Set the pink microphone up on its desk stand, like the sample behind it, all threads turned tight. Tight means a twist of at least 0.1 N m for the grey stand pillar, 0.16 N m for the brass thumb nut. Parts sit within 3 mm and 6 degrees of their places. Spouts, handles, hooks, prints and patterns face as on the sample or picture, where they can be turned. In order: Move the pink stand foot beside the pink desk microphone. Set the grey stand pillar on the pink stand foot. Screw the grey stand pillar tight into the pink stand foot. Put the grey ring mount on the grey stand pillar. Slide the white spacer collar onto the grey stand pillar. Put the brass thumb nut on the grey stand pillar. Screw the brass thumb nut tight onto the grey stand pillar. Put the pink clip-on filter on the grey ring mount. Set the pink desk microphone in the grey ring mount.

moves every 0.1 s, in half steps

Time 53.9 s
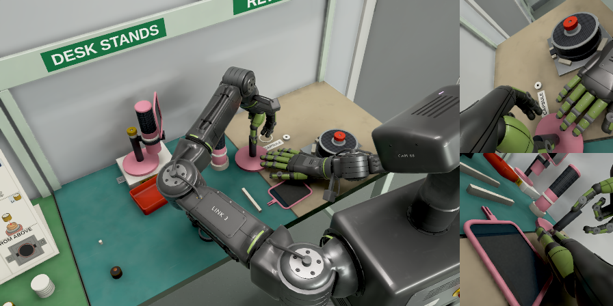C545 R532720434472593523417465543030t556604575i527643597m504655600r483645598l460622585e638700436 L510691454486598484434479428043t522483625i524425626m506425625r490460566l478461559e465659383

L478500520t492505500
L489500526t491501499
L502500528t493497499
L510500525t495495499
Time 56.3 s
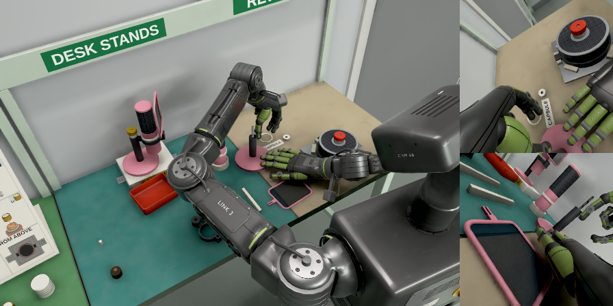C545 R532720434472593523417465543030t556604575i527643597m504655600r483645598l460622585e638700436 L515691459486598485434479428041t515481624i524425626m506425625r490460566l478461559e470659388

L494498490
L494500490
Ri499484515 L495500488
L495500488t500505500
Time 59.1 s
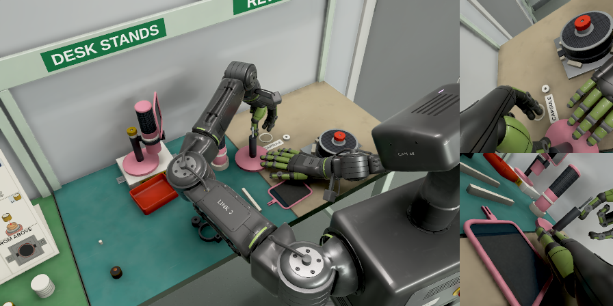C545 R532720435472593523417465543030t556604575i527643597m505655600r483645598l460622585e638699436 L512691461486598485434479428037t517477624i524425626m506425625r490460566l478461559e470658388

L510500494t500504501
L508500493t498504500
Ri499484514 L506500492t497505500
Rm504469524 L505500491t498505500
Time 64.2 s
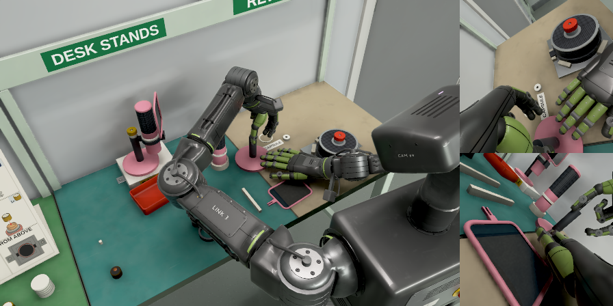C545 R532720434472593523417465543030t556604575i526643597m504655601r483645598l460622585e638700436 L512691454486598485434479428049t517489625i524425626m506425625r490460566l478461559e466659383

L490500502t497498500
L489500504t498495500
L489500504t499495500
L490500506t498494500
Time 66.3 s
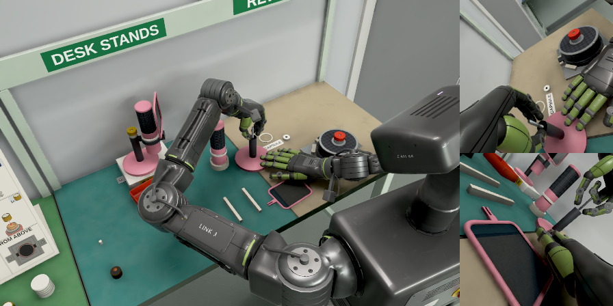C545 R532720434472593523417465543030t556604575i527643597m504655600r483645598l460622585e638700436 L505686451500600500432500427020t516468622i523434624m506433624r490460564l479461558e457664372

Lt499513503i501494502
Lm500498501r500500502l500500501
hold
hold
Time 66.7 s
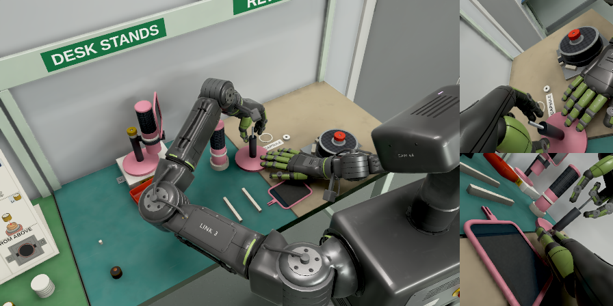C545 R532720434472593523417465543030t556604575i527643597m504655600r483645598l460622585e638700436 L505686451500600500432500427032t515477624i524430626m506429625r490460566l479461559e457664372

L500512500
L500528500t500496500i500504500m500504500
L500528500t500495500i500506500m500505500
L500518500m500505500
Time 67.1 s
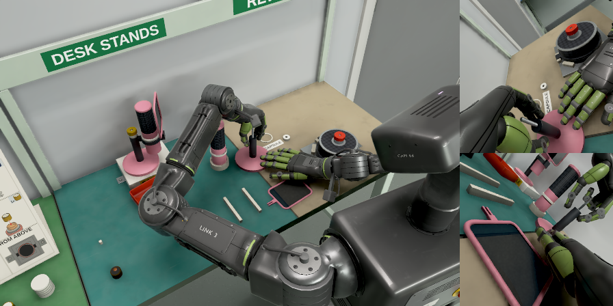C545 R532720434472593523417465543030t556604575i527643597m504655600r483645598l460622585e638700436 L505691451500600500432500427025t515473624i524434626m506433625r490460566l479461559e457666372

Lt500496500i500506500m500505500
Rm504470524 Lt500497500i500506500m500505500
L501500503500506500500t500497501i500501500m500505500
L499500502500514500500t500497500m500500499
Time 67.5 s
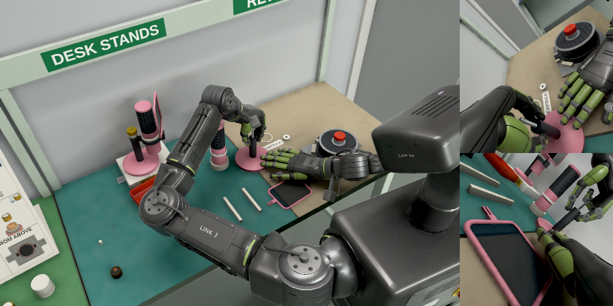C545 R532720434472593523417465543030t556604575i527644597m505655600r483645598l460622585e638700436 L505691451500600500429500429018t515470625i524437626m506437626r490460566l479461559e457666372

L500502500500524500500t500496500m500499499
L500502500500534500500t500494500
L500500500500538500500t500498499i500503499m500501499
L501500503500540500500t500493497i499507498m500505498r500500498l500500499
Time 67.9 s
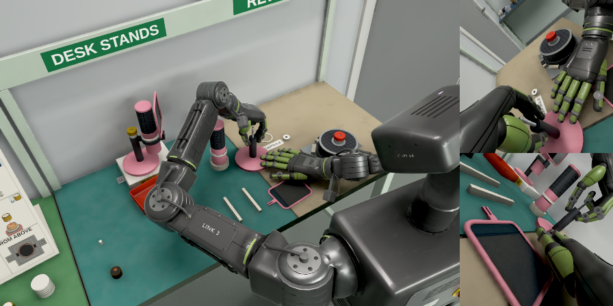C545 R532720434472593523417465543030t556604575i527644597m504655600r483645598l460622585e638700436 L505692451500600500414500449016t516467625i524436626m506436625r490460566l479461559e459667375

L501500503500540500500t501486495i499510497m500508497r500500497l500500497
L502500501499538502500t500482494i498511497m500509497l501500497
L502498501499538502500m500507498r500500497e520488526
L501498498500540500500t498483494r500500497l501499498
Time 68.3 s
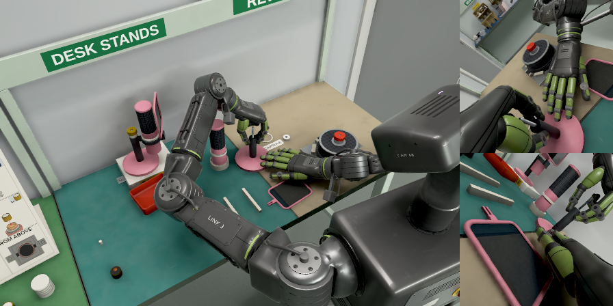C545 R532720434472593523417465543030t556604575i527643597m504655600r483645598l460622585e638700436 L505692451500600500403500476013t518467624i524438626m506439624r490460563l479461556e463666381

L501500498500540500500l500500498
L501500498500538500500t497483494r500500497l500500498
L503500499500540500500r500500497l500500498
L501500498497540501500
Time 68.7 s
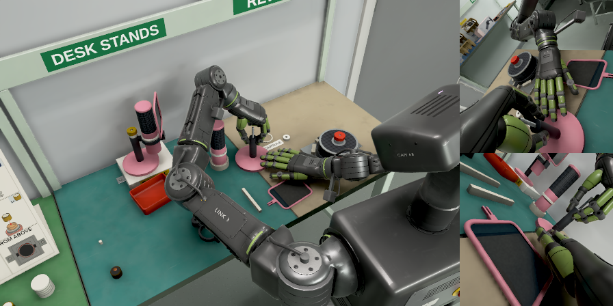C545 R532720434472593523417465543030t556604575i527643597m504655600r483645598l460622585e638700436 L505692452500600500400500505013t519467624i523438626m506439624r490460559l479460554e469665386

L501500498497534501500t495483494i499509497m500505498r500499497l500499498
L501500498499524502500
Ri498486514 L501500498500514500500
Lt492483494r499499499l500499499
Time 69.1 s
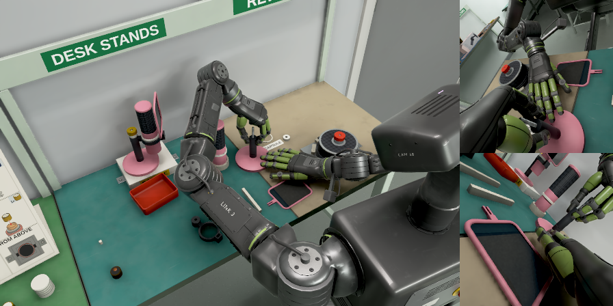C545 R532720434472593523417465543030t556604575i527644597m505655600r483645598l460622585e638700436 L505692452500600500402500520012t520467624i523438625m505440624r490459557l478459552e473663390

hold
Ri499487513 Lt490483494m501503499r499499499l500499499
L500500500500500500500
Ri498486513m503470524
Ri498487513 Lt489483493r500499500
Ri498487512
Ri499486513 L500500500
hold
Ri499487512
hold
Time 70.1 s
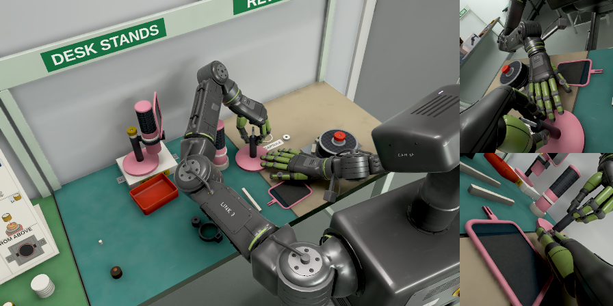C545 R532720434472593523417465543030t556604575i526644597m504655600r483645598l460622585e638700436 L505692452501600500402500519013t520466624i523438625m505440624r490457556l478458551e474663391

Ri499486512m504470524
Ri499485512 Lt494491497i500505498m501502499
L499500497499504502500t499499500i500501500m500501500
Ri499485513 L500500496t500502500i500498500m500498500
Ri499485513 Lt499504500i499496500m500496500
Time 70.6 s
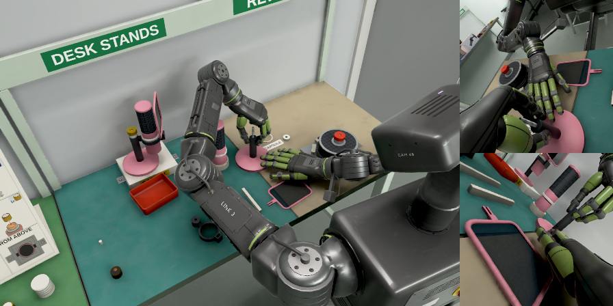C545 R532720434472593523417465543030t556604575i527643596m504655600r483645598l460622585e638700436 L506692452500600500402500521014t521468624i524437626m505440624r490457556l478458551e474663391

Rm504469524 L499492497500500500500t498509500i500491500m500489501r500501502l500501501
L498472499t496511500m501488501l501502503
L500448500t496508500r500502506l501502506
L500426500t496503500i500499500m501497500r500501504l500500504
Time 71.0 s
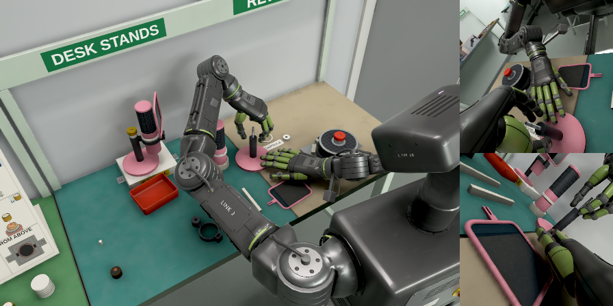C545 R532720434472593523417465543030t556604575i527643597m504655600r483645598l460622585e638700436 L505686451500600500402500521035t518478624i524428626m506428625r490459559l478460554e474660391

Ri499485514 L496428487500492500500t498501500i500499500m500499500l500501503
L487462455500478500500r500500502l500500502
L477500426500466500500r500500502e415530419
L472520410500458500500t499500500r500500502l501500502e408538398
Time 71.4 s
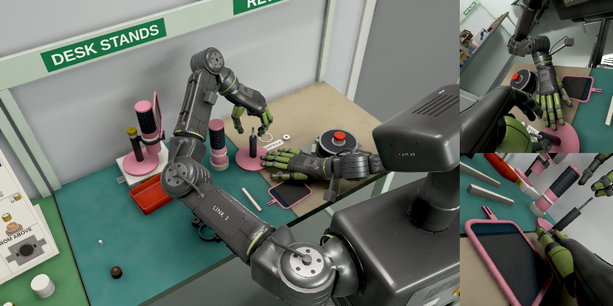C545 R532720434472593523417465543030t556604575i527643597m504655600r483645598l460622585e638699436 L503677442499600501400499506037t516479624i524427626m506427625r490459563l478460557e465659383

Ri498486514 L471530407498454499500r500500502e417538384
L466536411499454497500r500500502e430534377
Ri499486513 L460536415499454497500r500500502l500500501e441522372
Ri499487513 L453536420498454499500
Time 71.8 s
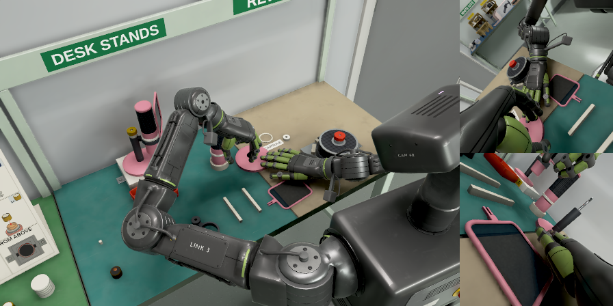C545 R532720434472593523417464543030t556604575i526643597m504655600r483645598l460622585e638700436 L496684422500600500404500472037t515479624i524427626m506427625r490459565l479461559e449666356

Ri499487512 L445534427498454499500
L437534430500452500500
Ri499485513 L434534435500450500500
Ri499487512m505470523 L431534441498450499500
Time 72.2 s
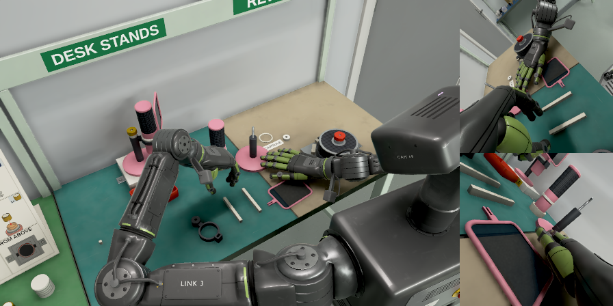C545 R532720434472593523417465543030t556604575i526643597m504655600r483645598l460622585e638700436 L482691407500600501421500439037t515479624i524427626m506427625r490459566l478461559e444666326

L432530448498454499500
L437526457500458500500
L448522465500466500500
Ri500487512 L463518477499476502500
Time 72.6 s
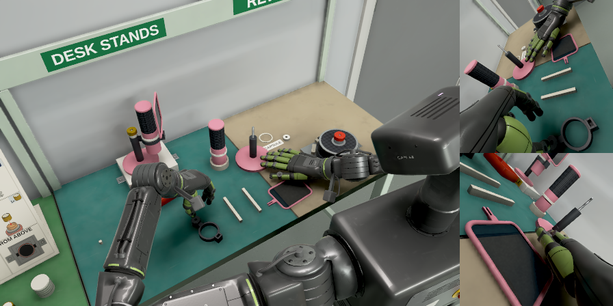C545 R532720434472593523417465543030t556604575i526643597m504654601r483645598l460622585e638700436 L469697396500600501444501417037t515479624i524427626m506427625r490459566l478461559e447659305

L476512486497484501500
hold
hold
L500500504
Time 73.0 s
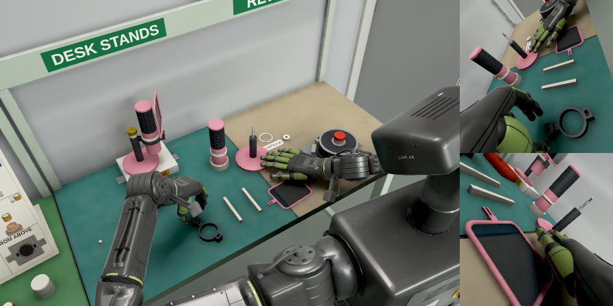C545 R532720434472593523417465543030t556604575i527643597m504654601r483645598l460622585e638700436 L466699394500600500450500414037t515479624i524427626m506427625r490459566l478461559e448657301

hold
L500506504
L503520508
L503532508500500500500
L504536506
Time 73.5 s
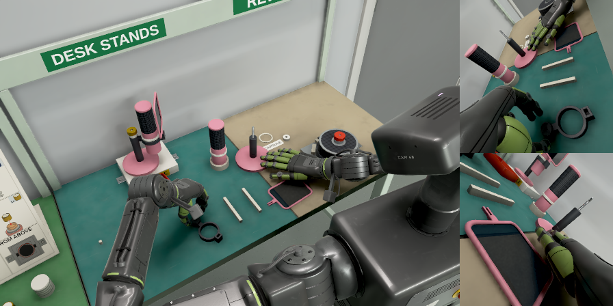C545 R532720434472593523417465543030t556604575i527643597m504654601r483645598l460622585e638700436 L466703394500600500449500414037t515479624i524427626m506427625r490459566l478461559e448658302

L500532504t500495500i500506500m500505500
Ri500488511m505470523 L500526504
L501518503t500495500i500506500m500505500
L501508503t500496500i500506500m500505500
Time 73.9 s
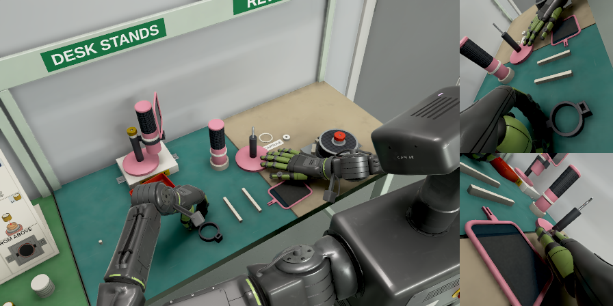C545 R532720434472593523417465543030t556604575i527643597m504654600r483645598l460622585e638700436 L466708394500600500450500414027t515474624i524433626m506432625r490459566l478461559e448658301

Lt500496500i500506500m500505500
Lt500496500i500506500m500505500
Lt500496500i500507500m500505500
Lt500501500i500502499m500505500
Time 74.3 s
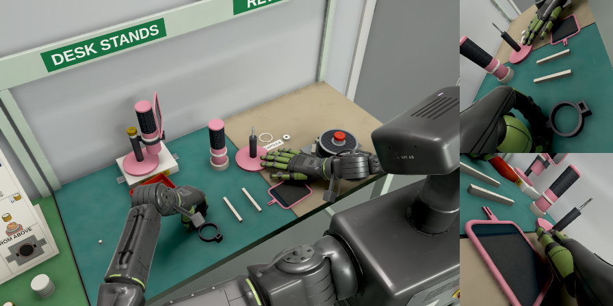C545 R532720434472593523417465543030t556604575i527643597m504655600r483645598l460622585e638700436 L466709394500600500450500414019t515471625i524438626m506437625r490459566l478461559e448658301

Lm500505500
Lt500496499i499505499m500501499
Lt501487497i499507498m500502498r500500499l501500499
Ri499488511 L502500505t501483496i499509498m500503498r500500497l501500497
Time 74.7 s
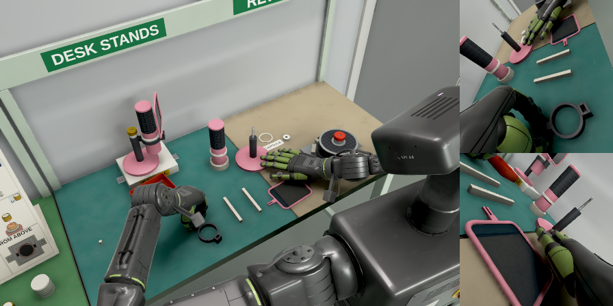C545 R532720434472593523417465543030t556604575i527643597m504655600r483645598l460622585e638700436 L466709394500600500450500414017t515472625i524440626m506439625r490459566l478461559e448658301

Lm500505498
Lt502486496r500500497
L500500504i498509497r500500497l501500498
Ll501500498
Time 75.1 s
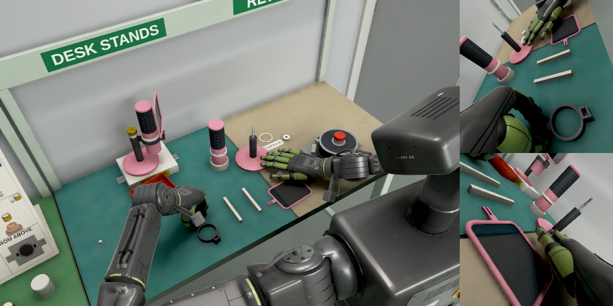C545 R532720434472593523417465543030t556604575i527643597m504655600r483645598l460622585e638700436 L466709395500600500450500414016t514470624i525440626m506439625r490460561l479460556e448658302

L500498504
L501482503t503487497r500500497l500500498
Ri499488512 L503464504
L519458512500492500500
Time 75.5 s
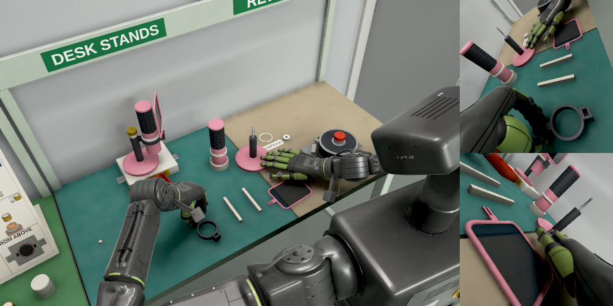C545 R532720434472593523417465543030t556604575i527643597m504655600r483645598l460622585e638700436 L467704395500600500450500413016t514471625i525440626m506439625r490460559l479460553e448658302

L543460522500484500500t503486496r500499498l500499498
L566460533500474500500
L583458544500466500500e481520560
Ri500488512 L587458553500462500500t503484496i497511497m500506498r499499499l500499499e480524593
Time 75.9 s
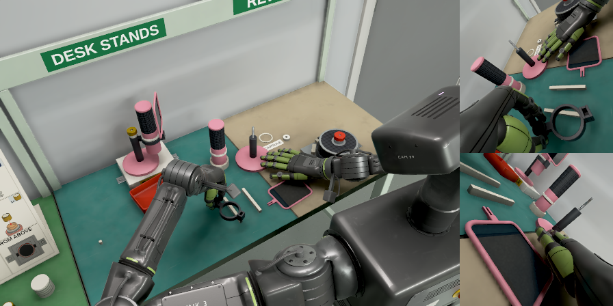C545 R532720434472593523417465543030t556604575i527643597m504655600r483645598l460622585e638700436 L482695402499600500469500405015t515471624i525440626m506439625r490459557l479459552e445661310

L582456564501462498500t503483495i497511496m500507497e485526627
L573458573499462497500t503482495i497512496r500499499l500499499e492520644
Ri500489511 L568456579499462497500r500499499
Ri500488511 L556454584501462498500r500498499
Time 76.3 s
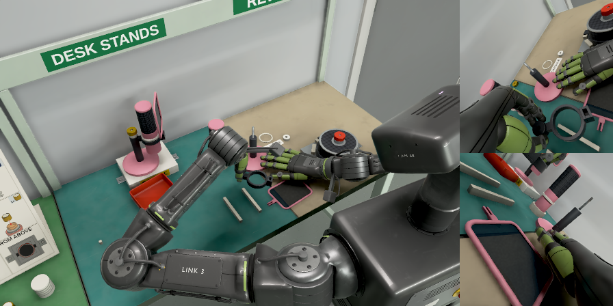C545 R532720434472593523417465543030t556604575i527644597m504655600r483645598l460622585e638700436 L498685418500600500497500400015t515471625i524441626m507440625r490458556l478458551e444665340

Rm505470524 L548456591500460500500t504481494
L537458595498460499500
Ri499488511 L529460598500462500500
L520462593500464500500
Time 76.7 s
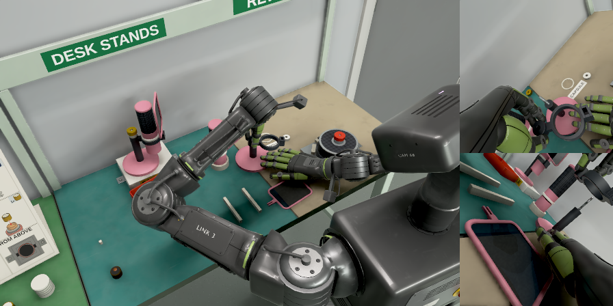C545 R532720434472593523417465543031t556604575i527644596m505655600r483645598l460622585e638700436 L505676438500600500526500404015t515471625i524440626m507440625r490457556l478458551e455659370

L512468582500468500500
Rm505469524 L506476564500476500500
L502484546502484501500
Ri499488512 L501492525503490499500
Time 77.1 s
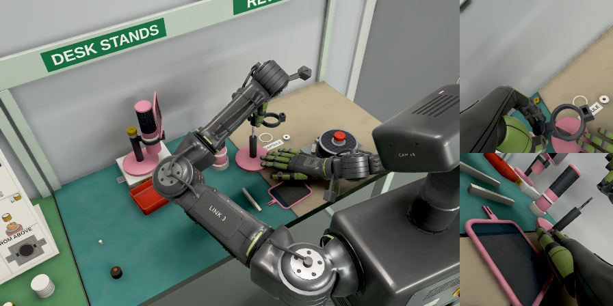C545 R532720434472593523417465543030t556604575i527644596m505655600r483645598l460622585e638700436 L507671451500600500542500409015t515471625i524440626m507440625r490457556l478458551e464654382

hold
hold
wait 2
Rm504469524
Ri498487512 L497500501
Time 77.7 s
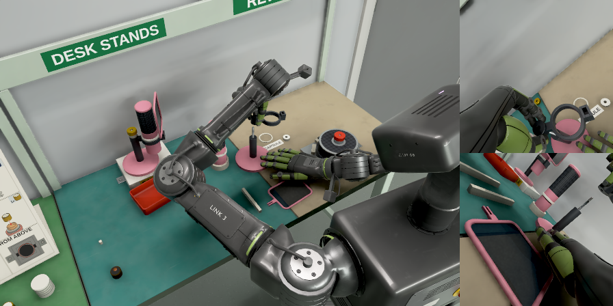C545 R532720434472593523417465543031t556604575i527644596m505655600r483645598l460622585e638700436 L507671451500600500543500410015t515471625i524440626m507440625r490457556l478458551e465654383

L496500500
hold
hold
Lt503482494i497513495m499506498
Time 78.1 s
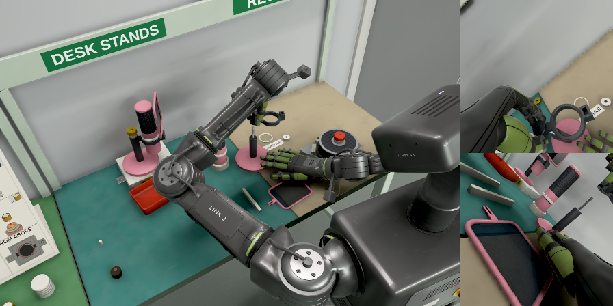C545 R532720434472593523417465543030t556604575i527643597m504655600r483645598l460622585e638700436 L507671451500600500543500410015t515471625i524440626m507440625r490457556l478458551e465654382

L499502502
L499510502502496496500
L501518503505492494500
L498518504505494494500
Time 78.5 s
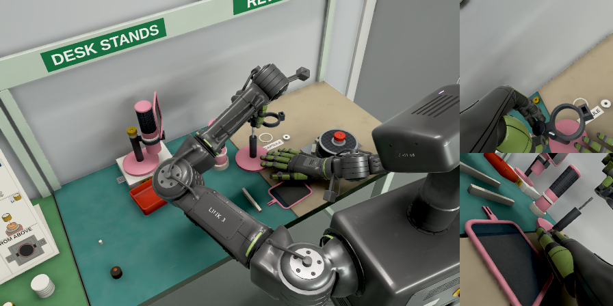C545 R532720434472593523417465543030t556604575i527643597m504655600r483645598l460622585e638700436 L507673451503600503546501411015t515471624i524441626m506440625r490457556l478458551e464656382

L496514504
L493510505
L494510504
Ri499488512 L495510502
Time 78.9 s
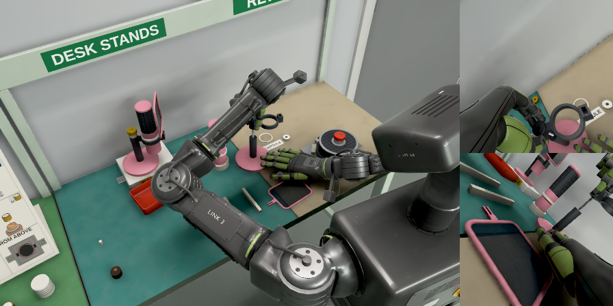C545 R532720434472593523417465543030t556604575i527643597m504655600r483645598l460622585e638700436 L506676451504600503546501411015t515471624i524441626m506440625r490457556l478458551e463658381

L497508501
L499506502
hold
hold
hold
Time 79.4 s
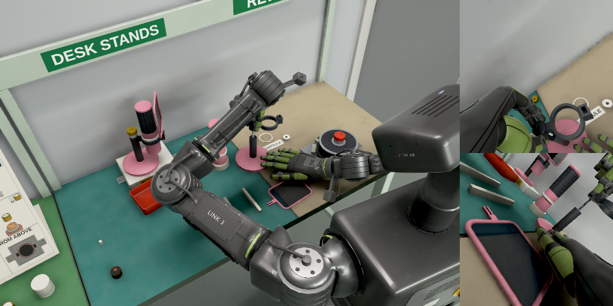C545 R532720434472593523417465543030t556604575i527644597m504655600r483645598l460622585e638700436 L506677452504600503546501411015t515471624i524440626m506440625r490457556l478458551e463659381

L500514500
Ri498487512 L500528500
L500534500e495512493
L500528500
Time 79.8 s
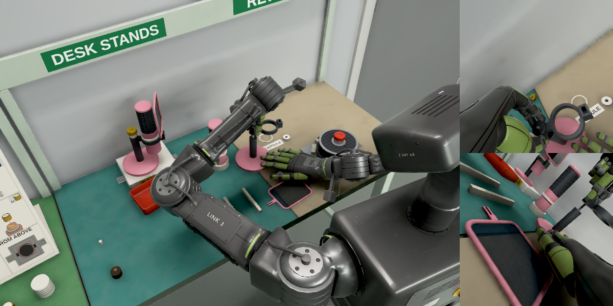C545 R532720434472593523417465543030t556604575i527643597m504655600r483645598l460622585e638699436 L506682451503600503546501411015t515470624i524440626m506440625r490457556l478458551e462661380

L500522500
L499518502t502483495i498514495m500505498
Ri499487512 L499510502
hold
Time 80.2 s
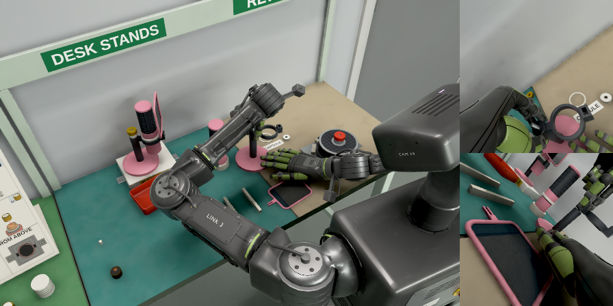C545 R532720434472593523417465543030t556604575i527643597m504655600r483645598l460622585e638699436 L506685451503600503546501411015t515470624i524441626m506440625r490457556l478458551e462662379

hold
hold
hold
Lt502491498i498507498m500503499
Ri499488512 L500500500500502500500t501500500i500501500m500501500
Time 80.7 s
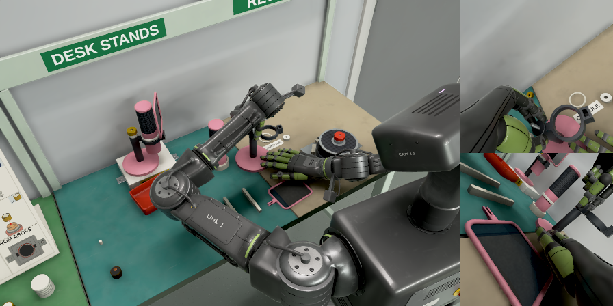C545 R532720434472593523417465543030t556604575i527643597m504655600r483645598l460622585e638699436 L506685451503600503546501411016t514471624i525440626m506439625r490457556l478458551e462663379

Lt500502500i500498500m500498500
L500496500t500504500i500496500m500496500
L499480502t500510500i500487499m500489500r500501502l500501501
Ri499488511 L500458504t500501500i499495499m500497500
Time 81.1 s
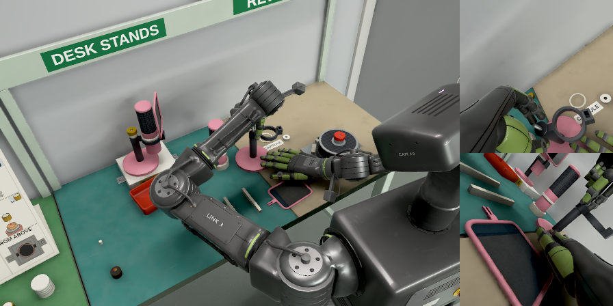C545 R532720434472593523417465543030t556604575i527644597m504655600r483645598l460622585e638699436 L506682451504600503546501411030t514477625i525432626m506432626r490457557l478459551e462662379

L499446520500510500500t500505500i499492499m500493500r500503504l501502505
L502446541499522502500t501500500r500502506l501501504
L508466564499540502500i500497500r500500504
L519490577497554501500r500500503l501502503
